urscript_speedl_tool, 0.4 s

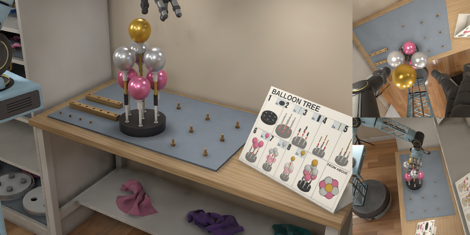R -86 412 1816, -3 100 -3, 57 0 -82, 105, tips 0 -65 176, 30 124 157, 0 63 178, -30 125 157. Camera 910, 0 43 90, 100 0 0

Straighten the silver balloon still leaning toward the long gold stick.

speedl(in_tool([0.016, -0.069, 0.037, 0.00, 0.08, -0.66]), a=5)
rq_move(78)
set_thumb([0.000, 0.000, 0.000])
set_index([0.000, 0.000, 0.000])
set_middle([0.000, 0.000, 0.000])
set_ring([0.000, 0.000, 0.000])
